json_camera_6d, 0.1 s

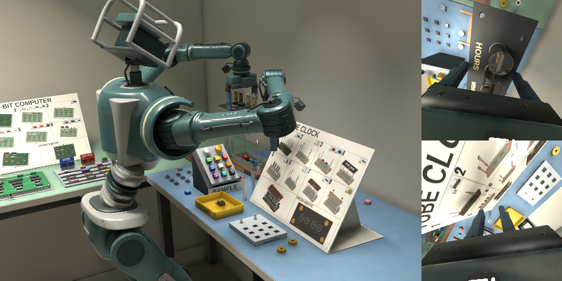R 201 15 1691, 5 96 28, -27 28 -92, 32. L 120 -134 2068, 4 96 28, 88 -17 44, 99. Base. Camera 1512, -5 -96 -28
{"right": {"position": [0.201, 0.015, 1.691], "rotation": [0.963, 0.028, -0.269, -0.266, 0.285, -0.921], "gripper": 0.032}, "left": {"position": [0.120, -0.134, 2.068], "rotation": [-0.473, -0.235, 0.849, 0.881, -0.166, 0.444], "gripper": 0.099}, "base": [0.000, 0.000, 0.000]}

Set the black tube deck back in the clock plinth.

{"right": {"position": [0.200, 0.015, 1.691], "rotation": [0.963, 0.029, -0.269, -0.266, 0.285, -0.921], "gripper": 0.032}, "left": {"position": [0.137, -0.092, 2.075], "rotation": [-0.472, -0.233, 0.850, 0.881, -0.171, 0.442], "gripper": 0.088}, "base": [0.000, 0.000, 0.000]}
